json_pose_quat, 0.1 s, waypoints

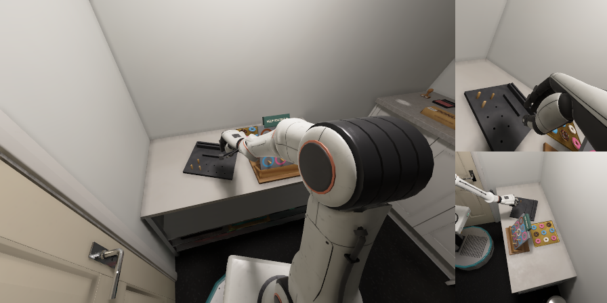R 639 261 181, 24 21 -95, 86 42 31, 16, tips 21 48 177, 34 85 178, 9 85 178, -14 57 94, -30 56 85. Base. Head 8 45. Camera 22 168 799, 71 10 -70, 13 -99 0
{"arm": {"position": [0.639, 0.261, 0.181], "rotation": [0.047, 0.517, 0.840, 0.154], "gripper": 0.016, "thumb": [0.021, 0.048, 0.177], "index": [0.034, 0.085, 0.178], "middle": [0.009, 0.085, 0.178], "ring": [-0.014, 0.057, 0.094], "little": [-0.030, 0.056, 0.085]}, "base": [0.000, 0.000, 0.000], "head": [0.135, 0.777]}

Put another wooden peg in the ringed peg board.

{"arm": {"position": [0.632, 0.311, 0.161], "rotation": [0.031, 0.544, 0.831, 0.116], "thumb": [0.022, 0.048, 0.177], "ring": [-0.014, 0.058, 0.093]}, "base": [0.001, 0.000, 0.000]}
